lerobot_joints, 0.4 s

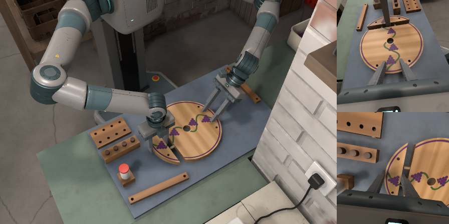R joints 101 49 -118 107 -89 69 -116, 573 -301 810, 0 0 -100, 14 99 0, 55. L joints 84 25 -97 91 -73 51 -40, 607 -56 830, -8 -58 -81, -99 14 0, 49. Torso joints 630. Base. Camera 1108 -698 1966, -44 37 -81, 65 76 -1
{"right_j1.pos": 101.2, "right_j2.pos": 49.1, "right_j3.pos": -118.3, "right_j4.pos": 107.4, "right_j5.pos": -88.8, "right_j6.pos": 68.9, "right_j7.pos": -116.0, "right_grip.pos": 43, "left_j1.pos": 83.8, "left_j2.pos": 24.5, "left_j3.pos": -96.9, "left_j4.pos": 91.3, "left_j5.pos": -73.5, "left_j6.pos": 51.0, "left_j7.pos": -40.1, "left_grip.pos": 38, "t1.pos": 629.9, "forward.pos": 0.0, "left.pos": 0.0, "turn_left.pos": 0.0}

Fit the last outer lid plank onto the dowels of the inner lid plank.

{"right_j1.pos": 100.9, "right_j2.pos": 47.9, "right_j3.pos": -118.0, "right_j4.pos": 107.0, "right_j5.pos": -88.9, "right_j6.pos": 68.9, "right_j7.pos": -115.1, "right_grip.pos": 35, "left_j1.pos": 82.4, "left_j2.pos": 23.4, "left_j3.pos": -98.0, "left_j4.pos": 90.2, "left_j5.pos": -74.1, "left_j6.pos": 50.8, "left_j7.pos": -40.4, "left_grip.pos": 38, "t1.pos": 628.3, "forward.pos": 0.0, "left.pos": 0.1, "turn_left.pos": 0.0}
